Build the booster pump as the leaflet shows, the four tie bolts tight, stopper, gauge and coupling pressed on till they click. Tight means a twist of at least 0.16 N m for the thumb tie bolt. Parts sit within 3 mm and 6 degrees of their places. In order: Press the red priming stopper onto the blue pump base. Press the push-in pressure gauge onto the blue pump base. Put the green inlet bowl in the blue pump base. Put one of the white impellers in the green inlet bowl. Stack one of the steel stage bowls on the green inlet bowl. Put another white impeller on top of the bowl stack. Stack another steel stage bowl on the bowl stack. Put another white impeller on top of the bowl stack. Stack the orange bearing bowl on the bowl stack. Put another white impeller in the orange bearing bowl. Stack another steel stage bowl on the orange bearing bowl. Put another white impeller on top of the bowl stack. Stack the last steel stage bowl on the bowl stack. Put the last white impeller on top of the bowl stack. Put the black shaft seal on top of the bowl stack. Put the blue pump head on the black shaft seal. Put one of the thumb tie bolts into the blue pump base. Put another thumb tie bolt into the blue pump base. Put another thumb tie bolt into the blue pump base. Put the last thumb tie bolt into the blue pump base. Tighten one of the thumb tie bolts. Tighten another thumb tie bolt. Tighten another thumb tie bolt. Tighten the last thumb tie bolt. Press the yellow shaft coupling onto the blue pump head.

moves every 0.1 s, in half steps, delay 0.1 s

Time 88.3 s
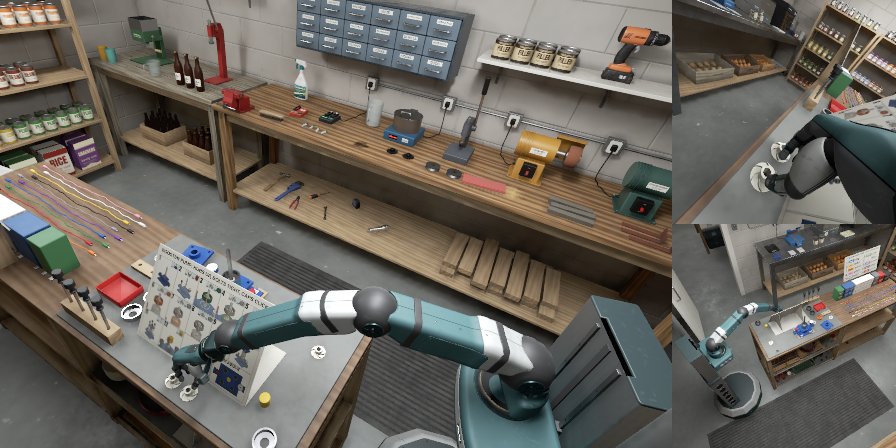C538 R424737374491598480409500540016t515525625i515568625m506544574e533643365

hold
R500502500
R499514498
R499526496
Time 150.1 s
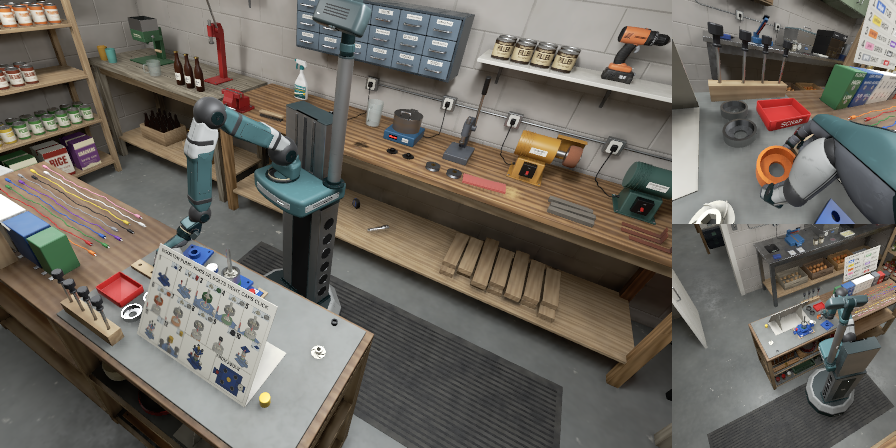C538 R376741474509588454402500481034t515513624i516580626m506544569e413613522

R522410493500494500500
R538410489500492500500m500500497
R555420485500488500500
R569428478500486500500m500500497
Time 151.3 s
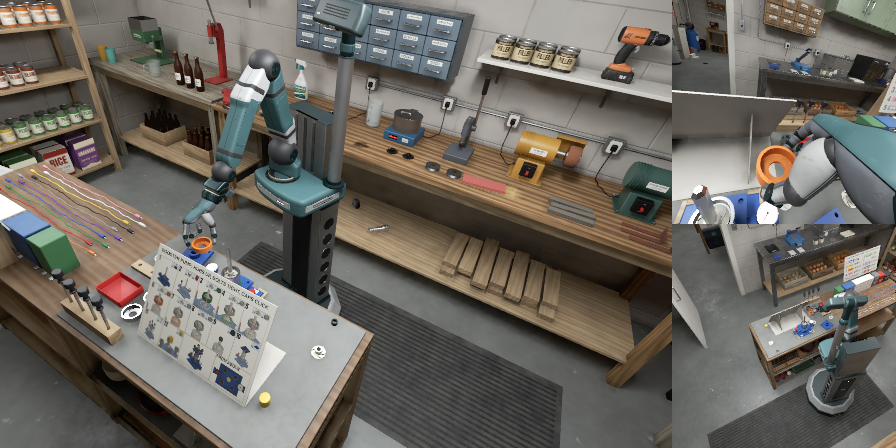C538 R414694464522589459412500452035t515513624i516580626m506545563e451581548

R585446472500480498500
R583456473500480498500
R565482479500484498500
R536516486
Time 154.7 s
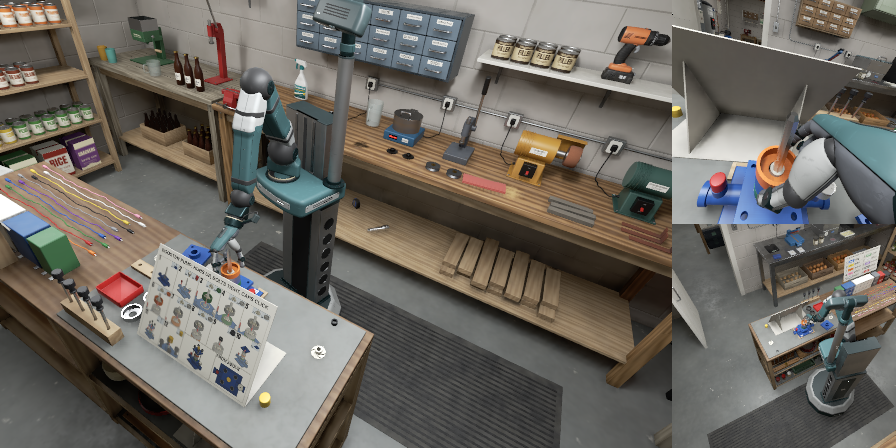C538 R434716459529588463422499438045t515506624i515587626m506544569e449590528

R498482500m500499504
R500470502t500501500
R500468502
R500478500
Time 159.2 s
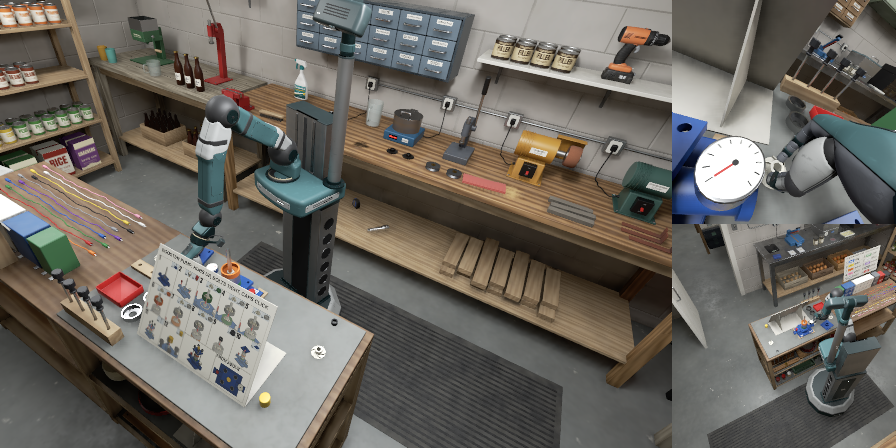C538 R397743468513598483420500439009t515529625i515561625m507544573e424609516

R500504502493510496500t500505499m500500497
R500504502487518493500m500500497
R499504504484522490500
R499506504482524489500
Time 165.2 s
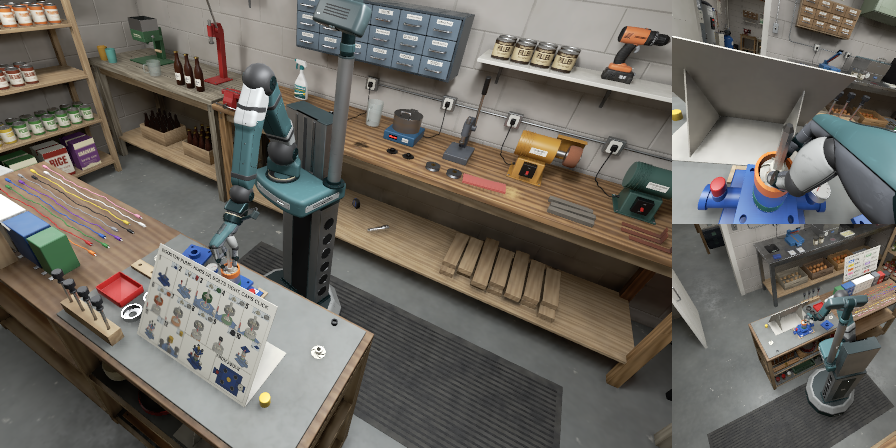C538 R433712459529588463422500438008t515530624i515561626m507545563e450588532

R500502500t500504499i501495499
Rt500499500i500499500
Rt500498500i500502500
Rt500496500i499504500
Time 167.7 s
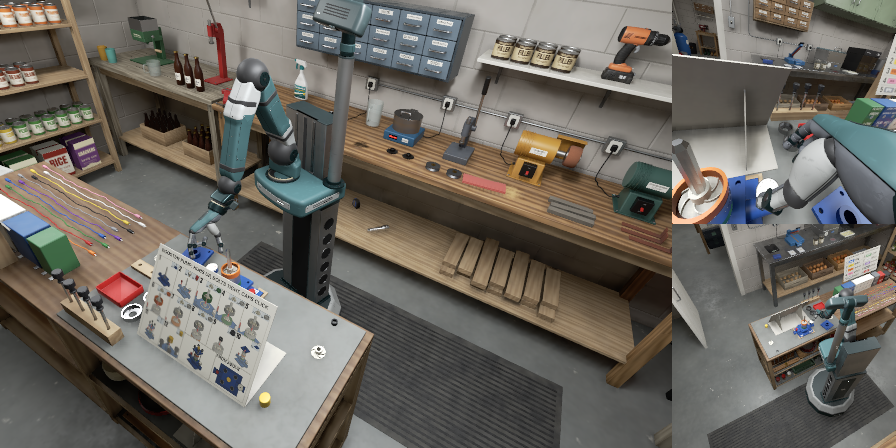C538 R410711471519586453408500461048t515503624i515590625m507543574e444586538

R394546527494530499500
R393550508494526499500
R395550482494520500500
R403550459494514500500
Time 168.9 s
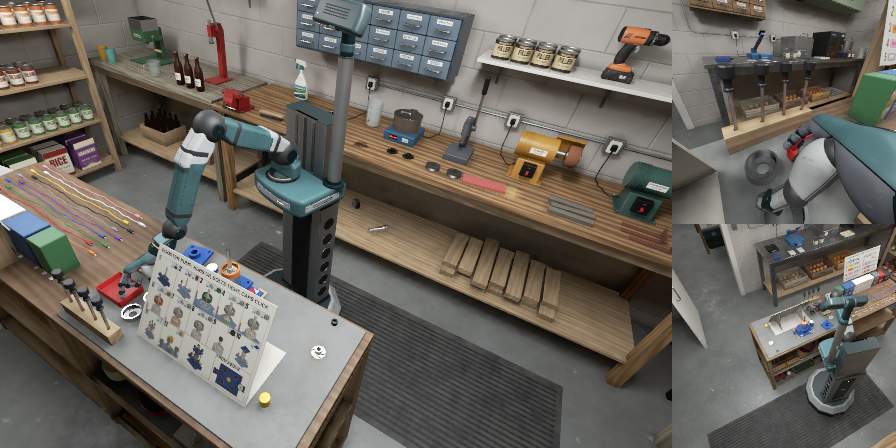C538 R361737441510579439401501485049t515503624i515590625m507543574e414620514

R489520485498500501500
R495510495
hold
hold
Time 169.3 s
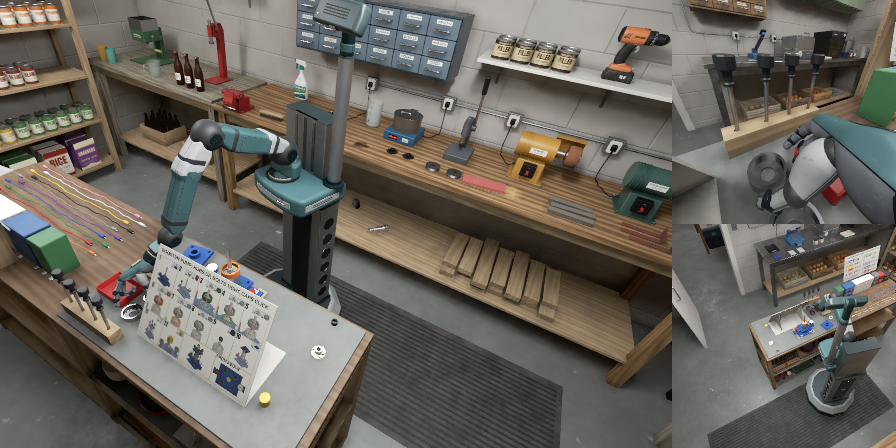C538 R359740438509578438401500485049t515503624i515590625m507543574e412626511

R502512492500498500500
R502522484
R503526478500498500500
R503524480500498500500
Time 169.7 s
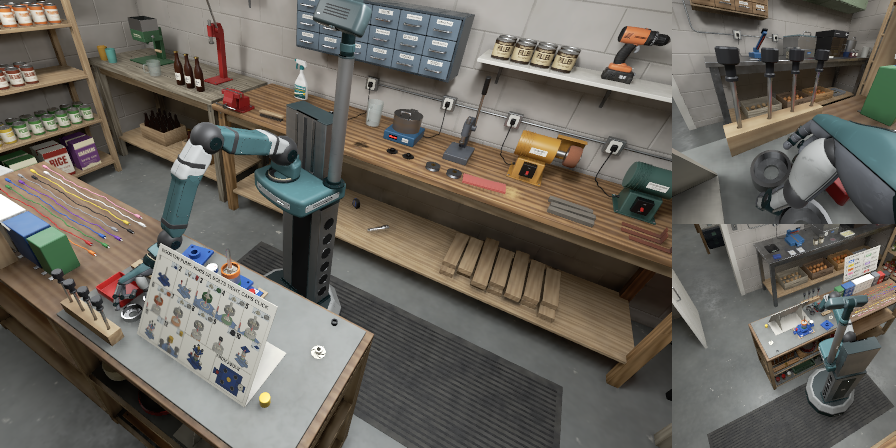C538 R360743436510578438401500484049t515503624i515590625m507543574e412629510

hold
R500506498
R500502500
hold
Rt500506500i500494500
Rt500512500i500488500
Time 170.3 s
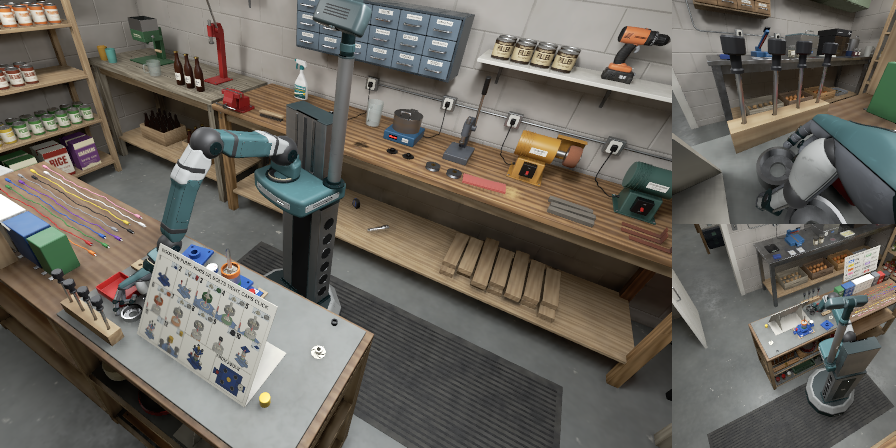C538 R360745434511578438401500483049t515503624i515590625m507543574e412632508

Rt500502500i500498500
Rt500506500i500495500m500500499
Rt501509499i501491499m500500497
Rt501511499i501489499
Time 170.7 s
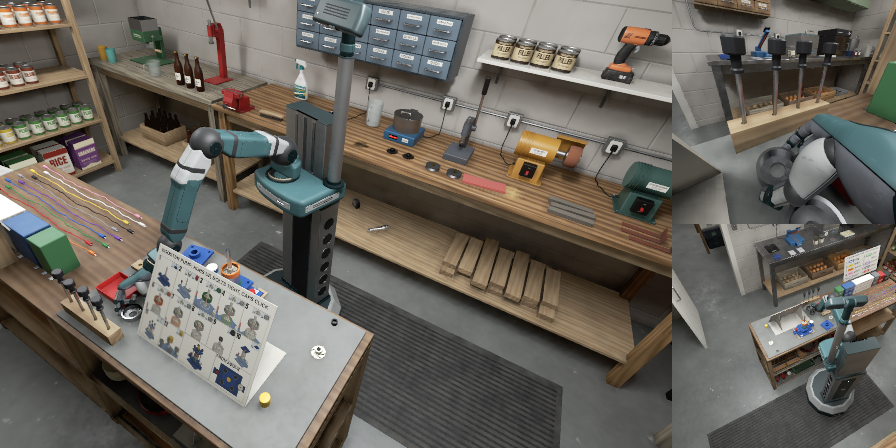C538 R360745434511578438401500483036t515512625i515582626m507543573e412632508

Rt501511499i501489499m500500497
Rt500511499i501489499m500500497
R500498502m500500497
R499482512m500500497
R498464524500502500500m500500497
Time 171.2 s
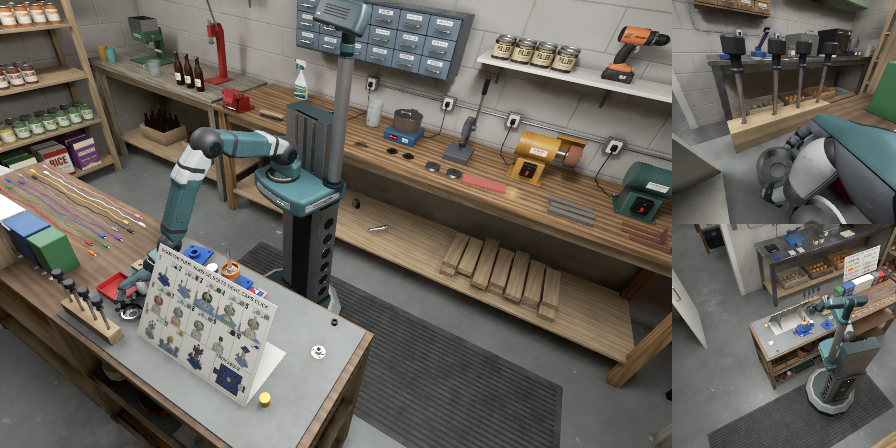C538 R360745434511578438401500483034t515513624i515581625m507543569e412632508

R494446548500506500500
R493438570500510500500t502511499m500500497
R492432581500510500500
R493432585500512500500
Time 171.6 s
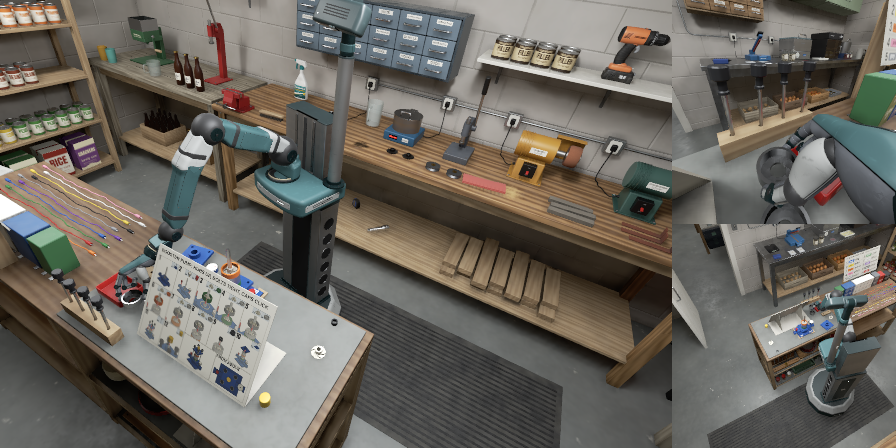C538 R359734443508578438401500487034t514513624i515581625m507543565e413620515

R491432584500512500500m500501499
R491432584500512500500
R491432584500512498500
R493432585500514498500
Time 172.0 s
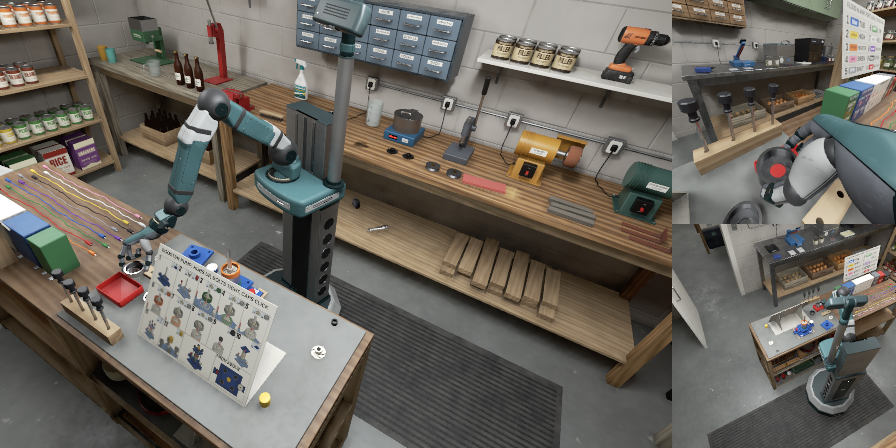C538 R357720461502578437400499496034t515513624i515581625m507544564e417605527

R496430583500514500500
R501426579502512500500
R520422561
R542420539
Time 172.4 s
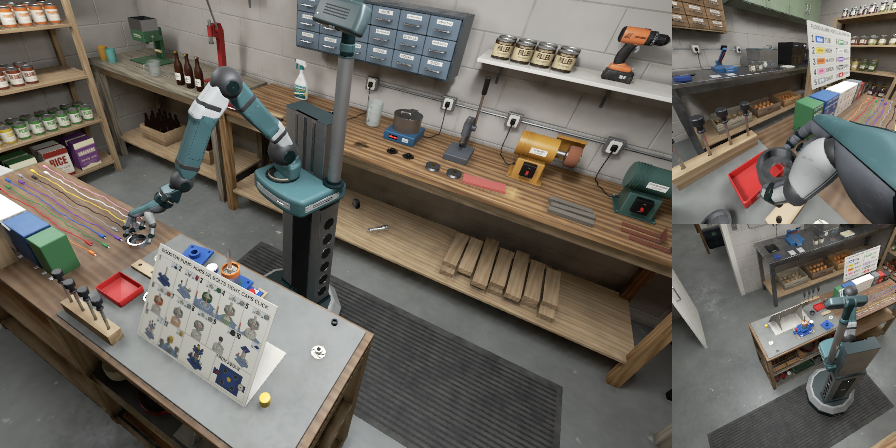C538 R356704478496578437400500506034t515513624i515581625m507544563e425593540

R563430503500492500500
R579442474500486500500
R584454453500480498500
R585460441500478498500
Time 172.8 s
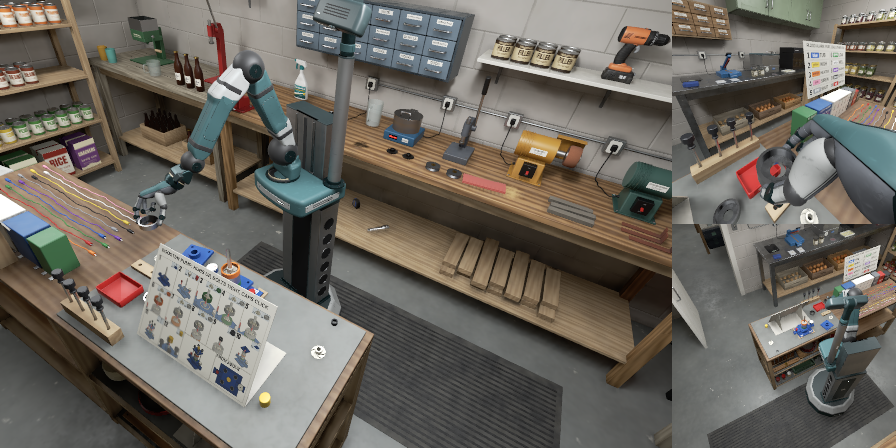C538 R368689481498578437400499502034t515513624i515581625m507544563e441583550

R586462435500476500500
R588464435500476500500
R590464436500476498500
R591464434500474498500
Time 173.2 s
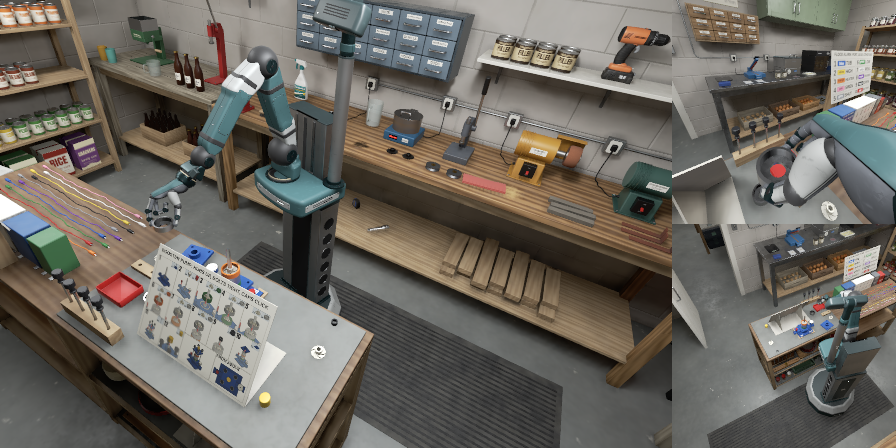C538 R385681469508578438401499486034t515513624i515581625m507544563e450580554

R591464434500474500500
R591462434498474500500
R591464434498476500500
R591464434500476498500
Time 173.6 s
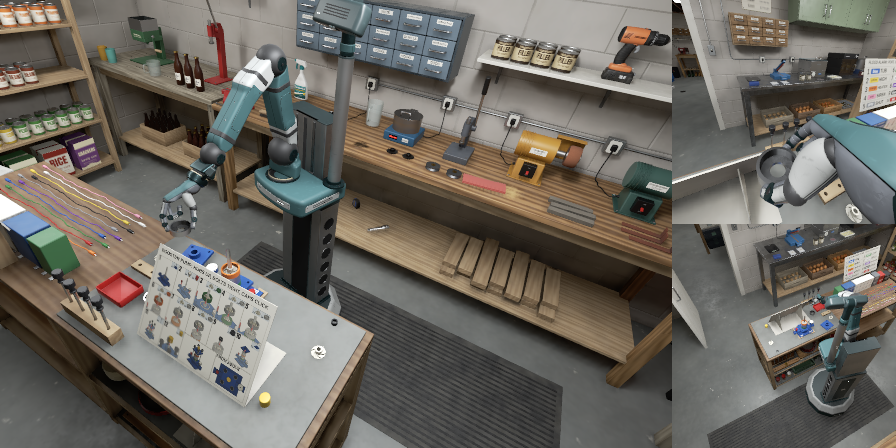C538 R403673457519578441405500469034t515513624i515581625m507544563e456579557

R592464436500476498500
R593468441500476500500
R597486456498476500500
R594512478498480500500
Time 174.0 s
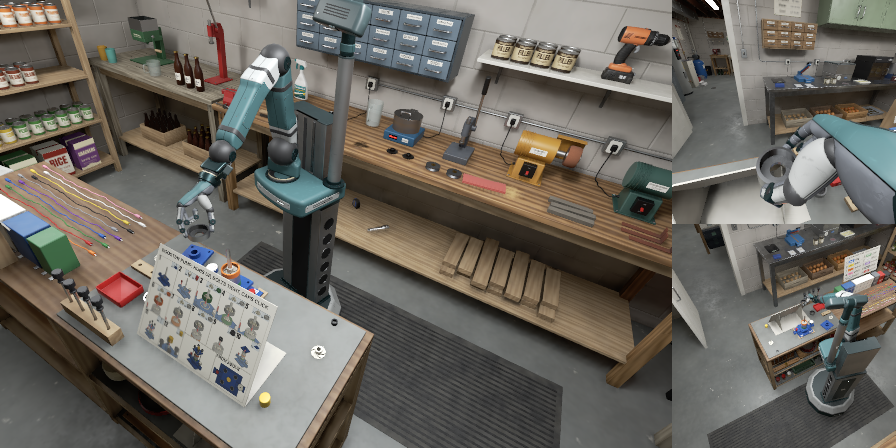C538 R421666445529579445412500453034t515513624i515581625m507544563e459579557

R564542518
R530568553
R510578568500502500500
R500574566500506498500
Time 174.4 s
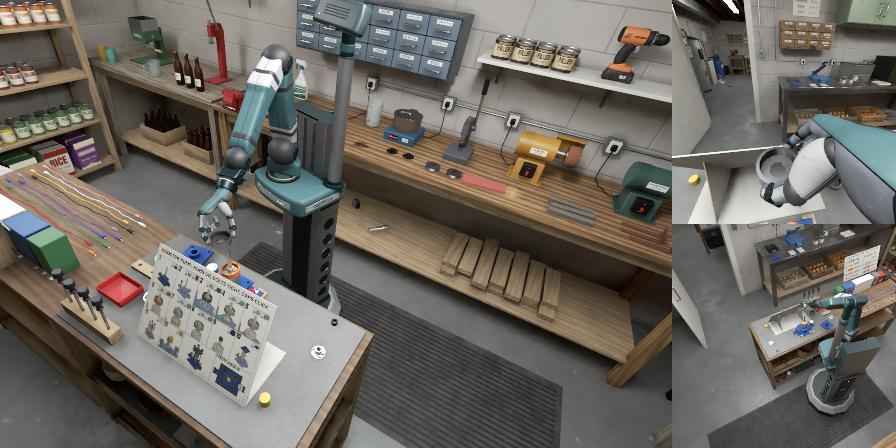C538 R434673448533578447416499446034t515513624i515581625m507544563e460579558

R498562549
R498546533
R498526516502502500500
hold
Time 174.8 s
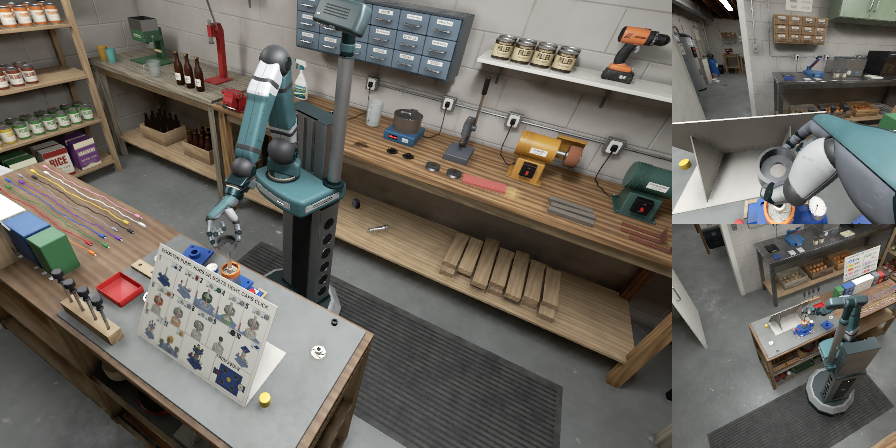C538 R434686459532578446414500449034t515513624i515581625m507544563e459579555

R500502500500500500500
R500500500
R500504500
R500518500
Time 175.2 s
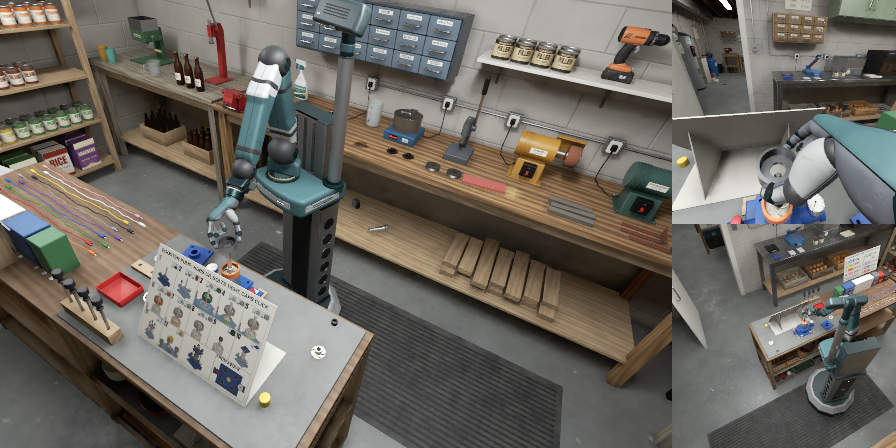C538 R434687459532578446414500449034t515513624i515581625m507544563e458579555

R500536500
R499558498
R498574500
R500578500
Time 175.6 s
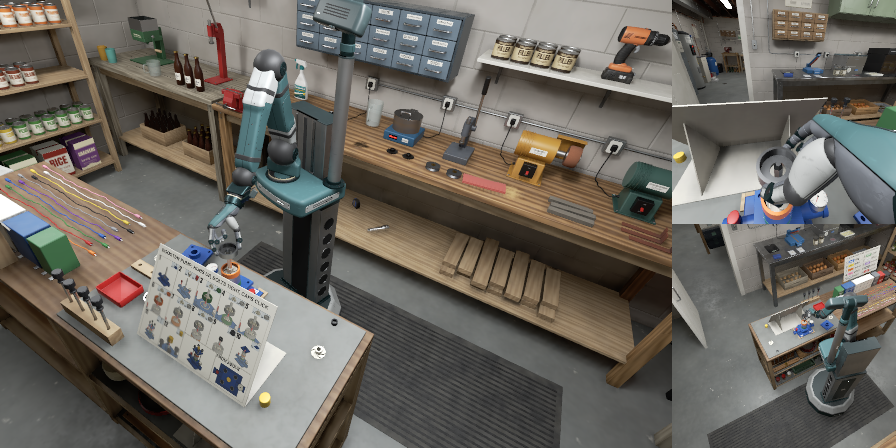C538 R434696459532578446414500449034t515513624i515581625m507544563e456581547

R500572502
R500552502
R500532502
R500518500
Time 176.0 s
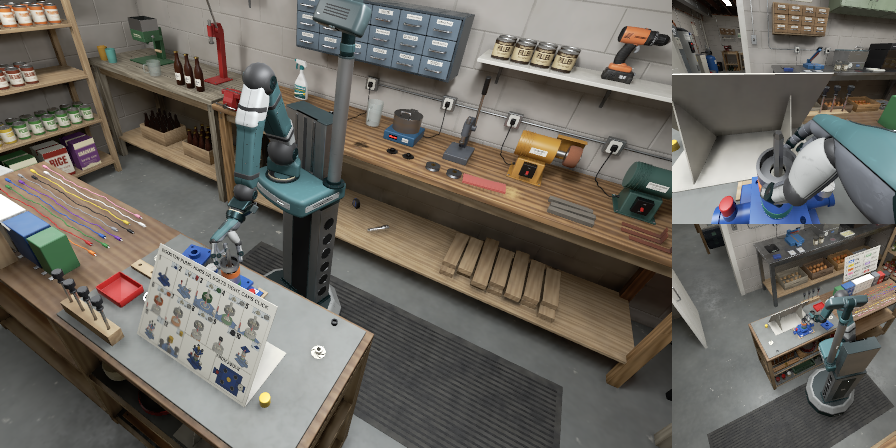C538 R434709459532578446414500449034t515513624i515581625m507544563e450587532

R500514500
R500510500
hold
hold
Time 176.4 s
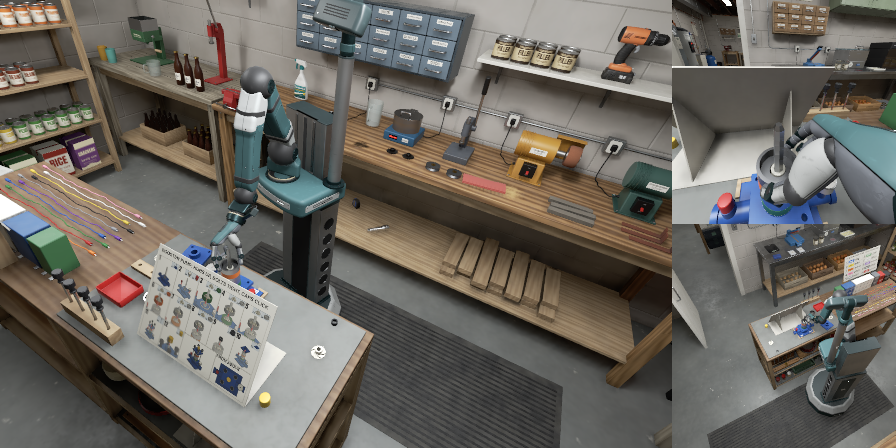C538 R434711459532578446414500449034t515513624i515581625m507544563e449589529

Rt501508499i500492499m500501499
Rt500503500i500497500m500501500
Rt500499500i500501500m500499500
Rt500497500i500503500m500499501
Rt500495500i500505500
Rt500494500i500506500m500499505
Rt500496500i500504500m500500506
Ri500501500m500499507
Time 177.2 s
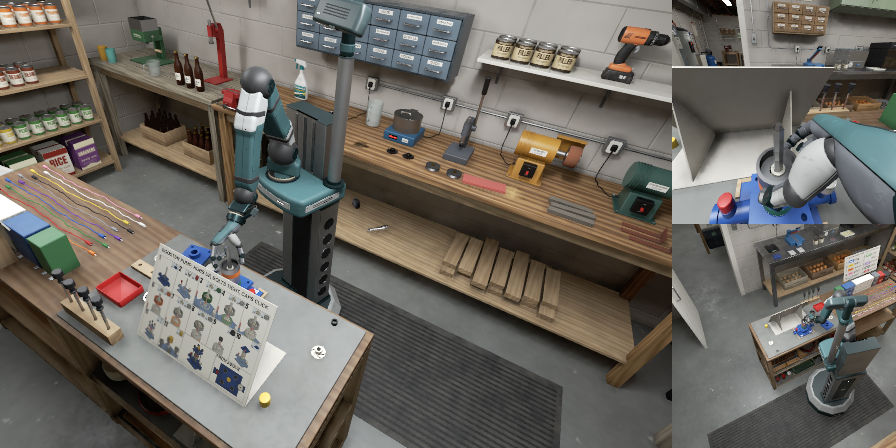C538 R434711459532578446414500449043t515507624i515587625m507543566e449589529

R500500500m500500506
R500488500
R500474500
R500470502
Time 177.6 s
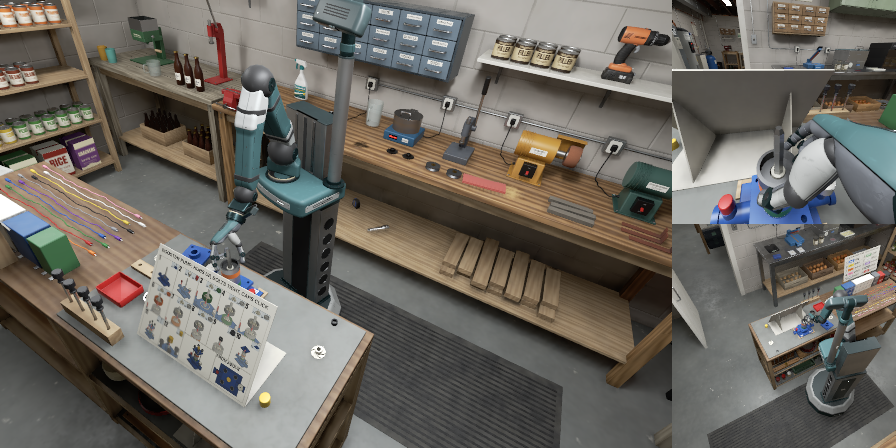C538 R434709459532578446414500449045t515506624i515588625m507543573e450588530

R500474502m499500501
R500484500
hold
hold
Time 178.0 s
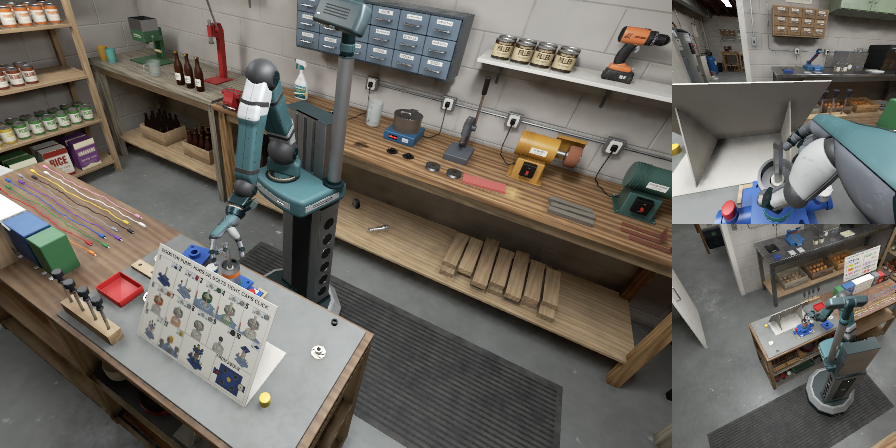C538 R434704459532578446414500449045t515506624i515588625m506543574e452585536

hold
R500480500t500511500i500488500
R498454500t500512500
R491426504500502500500t500511500i500488500
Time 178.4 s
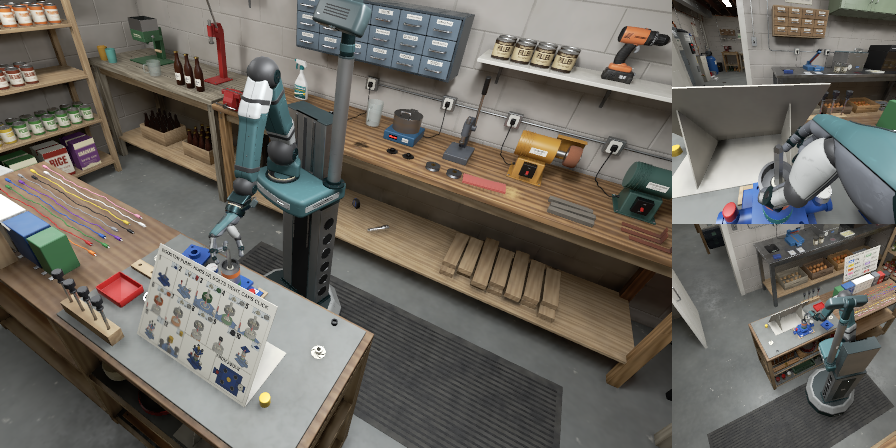C538 R434701459532578446414500449036t515511625i515581625m506543574e453584538

R478418507498506500500t500509500i500490500
R448442510498514500500t500508500i500495500
R418480515498522500500t500502500i500495500
R405520516496526499500t500503500
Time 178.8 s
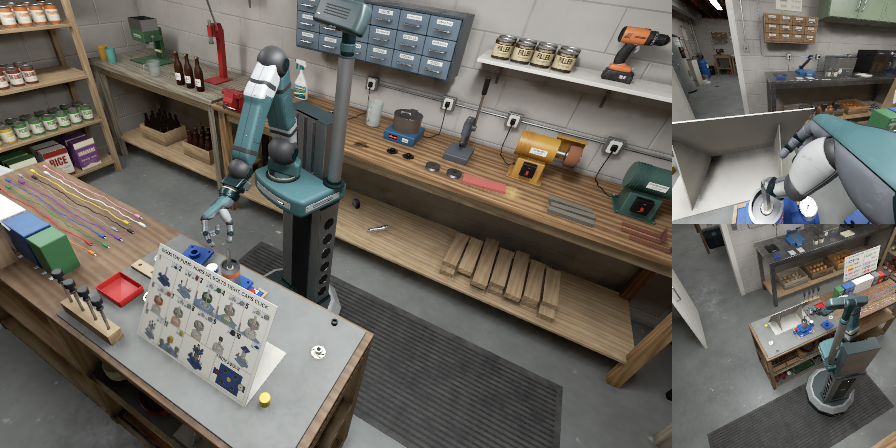C538 R426687461528578443410500456020t515523625i515571625m506543574e457579553

R405546518496526499500t500502499i500496499
R406560522498524500500t501507499i501492499m500500498
R405562526498524500500t500501500i500498500m500501500
R407564533496524501500t500504499i500496499m500501499
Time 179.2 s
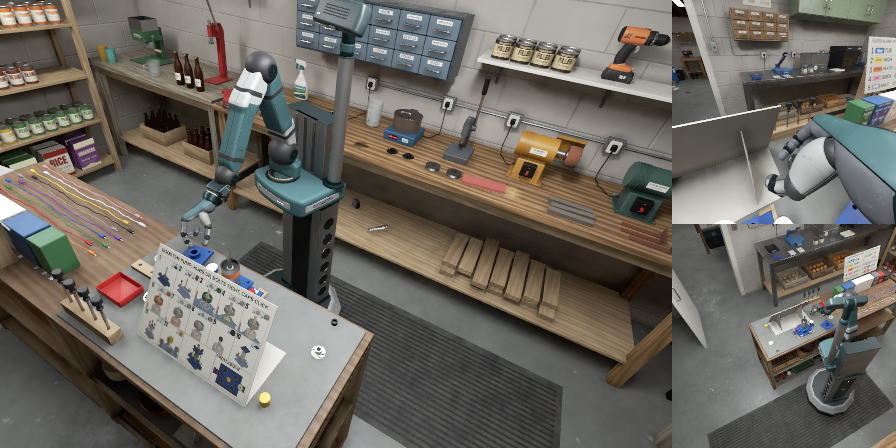C538 R407696464518576438404500472013t516527624i516565625m506543573e449582546

R412564540496524501500t499498500i499503500m500500501
R414566547496524501500
R419566552496524499500
R423566559496524499500t500499501
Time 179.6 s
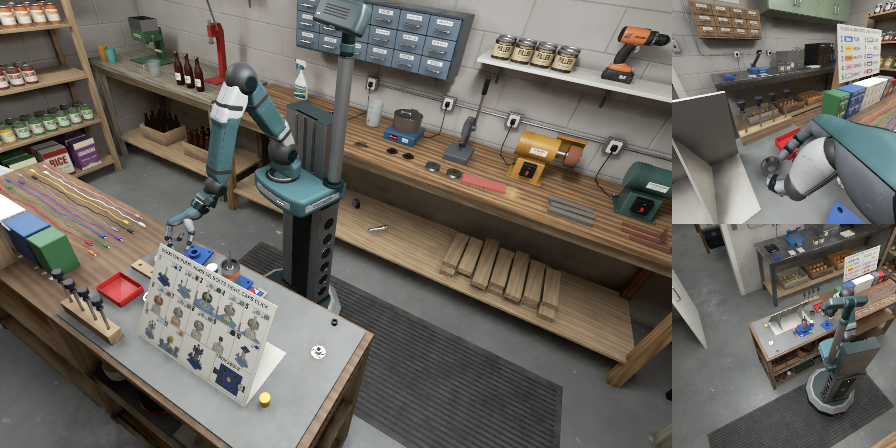C538 R389709471508574433401500489015t515526624i515567625m506543574e436589536

R428564567498524501500
R433562572498524501500
R438562575496524501500
R441562578496524501500
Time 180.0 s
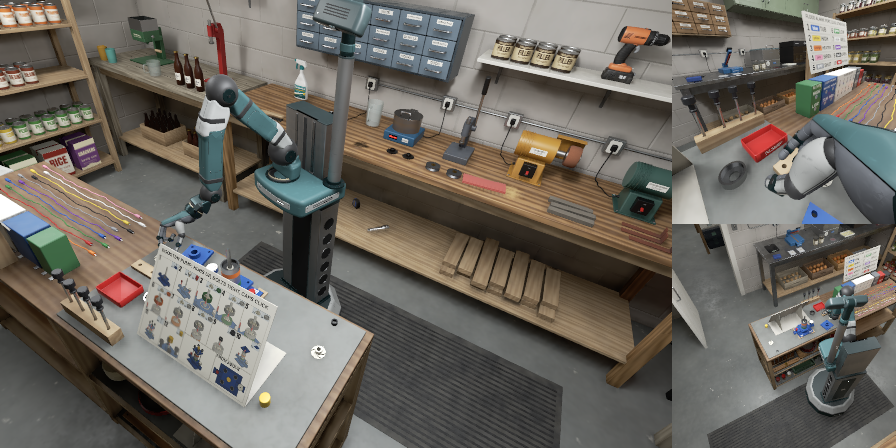C538 R374721484496572431400500506016t515525625i515567625m506543574e421599532

R443562581498524501500
R445560579498524501500
R451556572498522501500
R464550553498516501500
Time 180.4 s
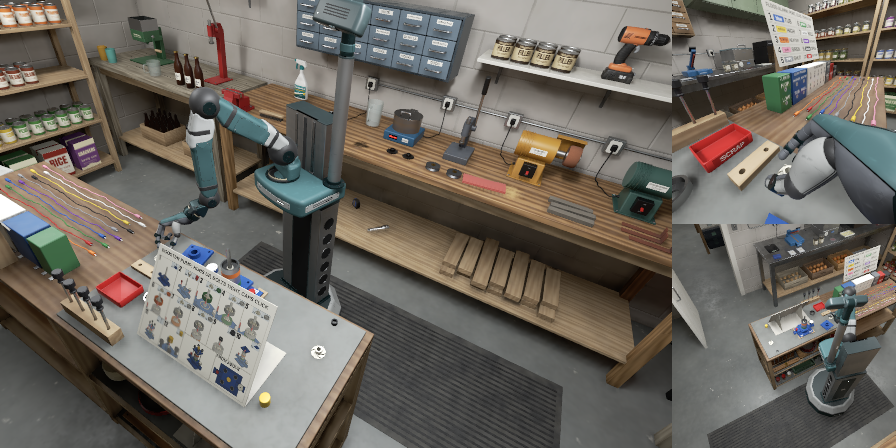C538 R363733499484570431403500523015t515525625i515567625m506543574e406610534

R478540532500510500500
R490524516
R496510507
hold
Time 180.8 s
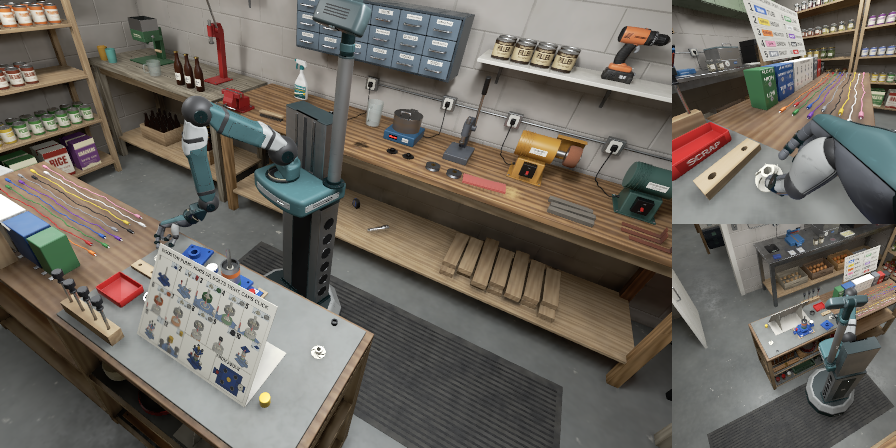C538 R359740505480570432404500528015t515525625i515567625m506543574e399618536

hold
R498510491500498500500
R495518480500496500500
R494522476500496500500
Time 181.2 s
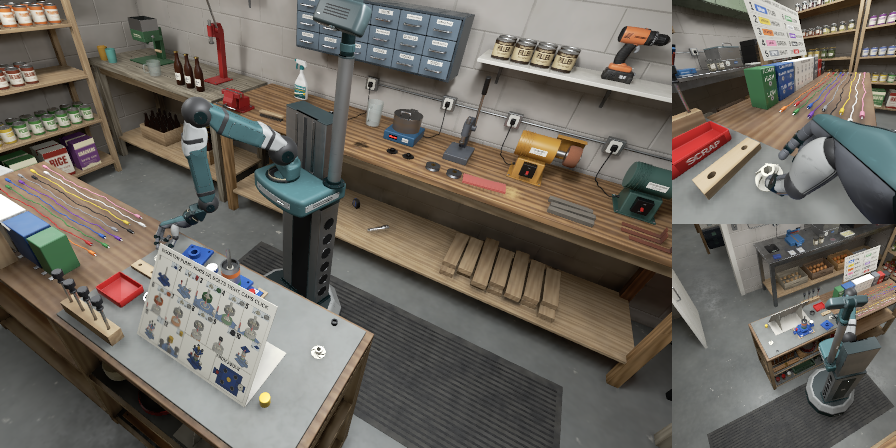C538 R358741504480570432404500528015t515525625i515567625m506543574e399619535

R495522478502496500500
R497514487
hold
R500502500500500500500
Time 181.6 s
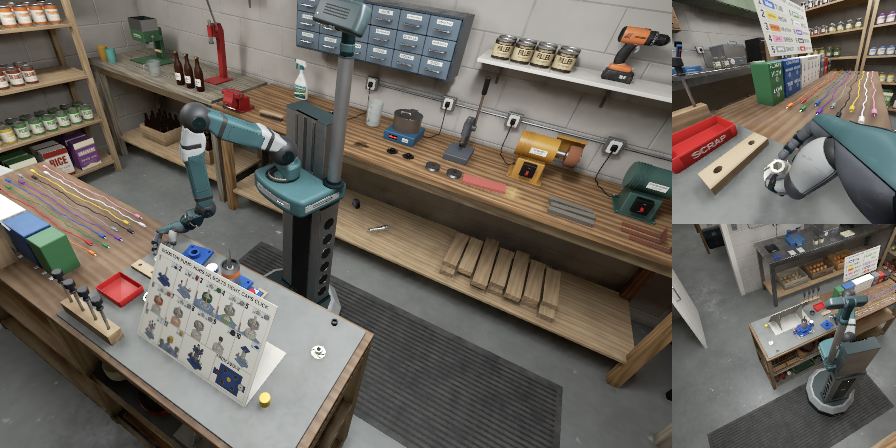C538 R357744500482571431403500525015t515525625i515567625m506543574e398622533

hold
Rt500506500i500497501
hold
Rt500506500i500495500
Rt500505500i501493500
Rt500504499i500494499m500500499
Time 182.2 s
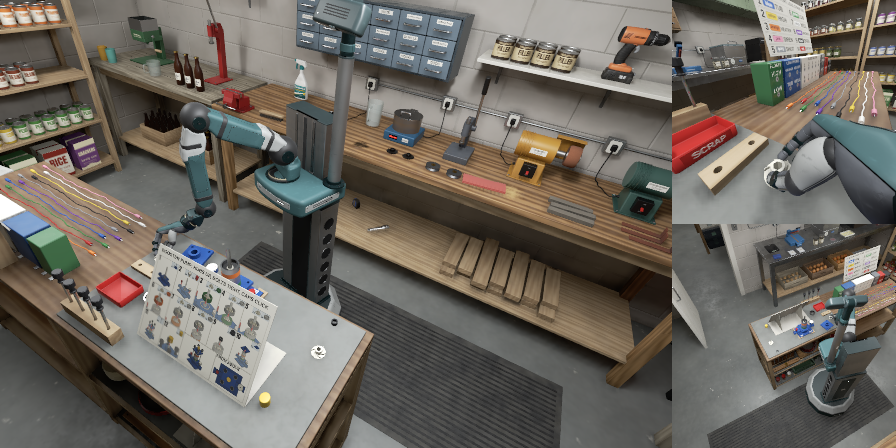C538 R357744500482571432403500525009t515530625i515565626m506543574e398622533

Rm500500497
Rt500504498
R500502500507496498500m500500497
R499500498516492496500i501497499m500500497
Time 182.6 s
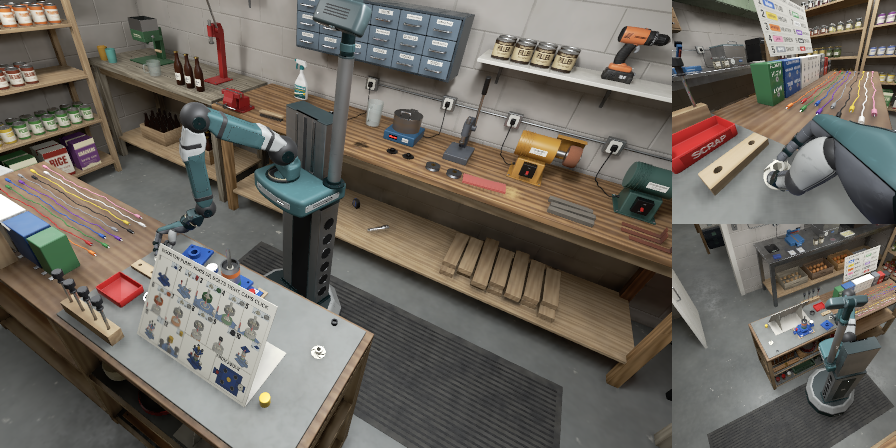C538 R357744500482571432403500525008t515530625i515563626m506543572e398622533

R497500495522486495500
R497498495528482495500
R497498497530478495500
R497498497530476497500
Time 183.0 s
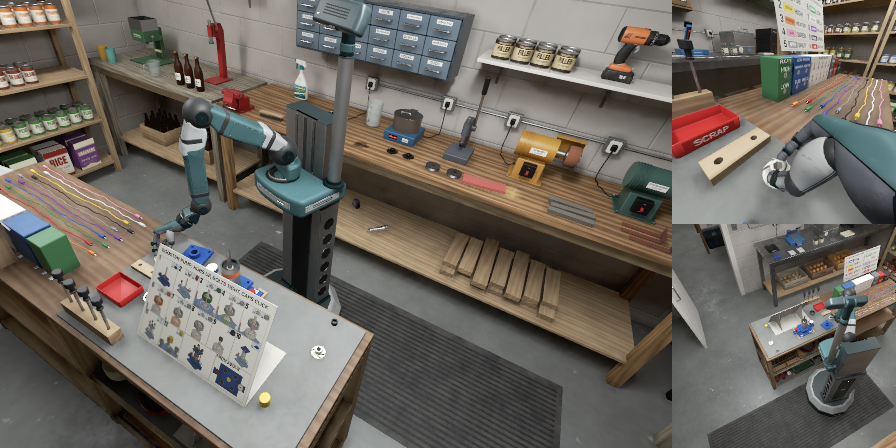C538 R357744500490581442401500516008t515531624i516563626m506543569e400617534

R497500495527476498500
R499500496525476498500
R499500496521480499500
R499500498515486499500
